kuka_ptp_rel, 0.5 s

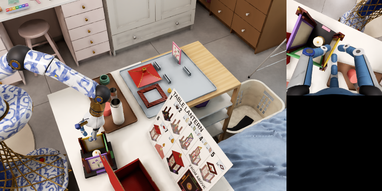R joints 17 51 -9 72 -5 75 -117, 503 -237 139, -36 -6 -93, -9 100 -4, 22, tips 0 -19 147, 16 10 146, -16 9 146. Torso joints 590. Base. Camera 624 -974 1195, 12 65 -75, 97 -23 -4

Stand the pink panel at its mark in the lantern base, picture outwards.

PTP_REL {A1 -11.02, A2 -16.60, A3 0.30, A4 22.37, A5 -7.77, A6 -18.15, A7 -2.31}
GRIP(26.6)
SET_thumb({thumb_x 0.0, thumb_y -2.5, thumb_z 0.2})
SET_index({index_x 1.3, index_y 0.7, index_z 0.1})
SET_middle({middle_x -2.7, middle_y 2.0, middle_z 0.0})
